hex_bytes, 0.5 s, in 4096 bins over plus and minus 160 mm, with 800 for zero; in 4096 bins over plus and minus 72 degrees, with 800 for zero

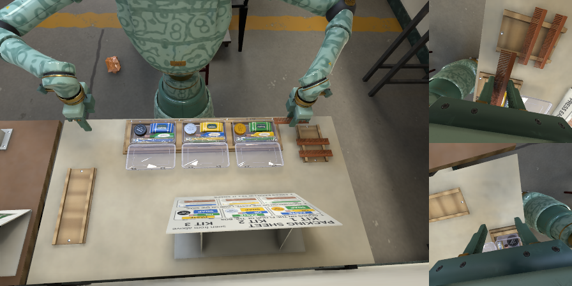R -367 752 453, -1 100 0, -7 0 100, 60. L 333 802 506, 0 100 -1, 6 -1 -100, 27. Base. Camera 883, 5 89 45, 100 -6 0

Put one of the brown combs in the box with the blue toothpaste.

8008008008008008007552F97CA86B80C80780DD94800800800
